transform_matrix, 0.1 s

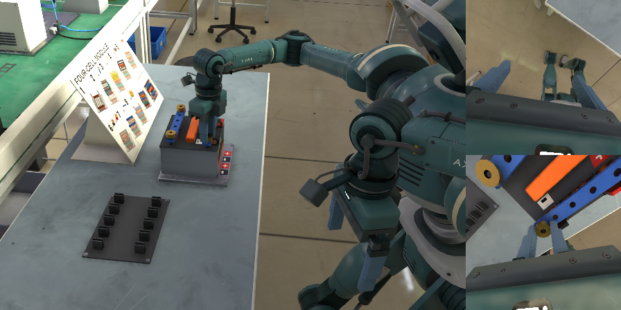R 455 -360 150, 0 1 -100, -67 -74 -1, 24. L 328 257 330, 0 0 -100, 0 -100 0, 110. Base. Camera 600 699 824, -17 -81 -57, -98 17 4
right matrix: 0.744 -0.669 0.003 0.455 -0.669 -0.744 0.007 -0.360 -0.003 -0.007 -1.000 0.150; gripper: 0.024
left matrix: 1.000 0.001 0.001 0.328 0.001 -1.000 0.000 0.257 0.001 0.000 -1.000 0.330; gripper: 0.110
base: 0.000 0.000 0.000

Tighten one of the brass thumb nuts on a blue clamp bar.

right matrix: 0.683 -0.731 0.003 0.456 -0.731 -0.683 0.007 -0.362 -0.003 -0.007 -1.000 0.150; gripper: 0.001
left matrix: 1.000 0.002 0.001 0.329 0.002 -1.000 0.000 0.257 0.001 0.000 -1.000 0.331
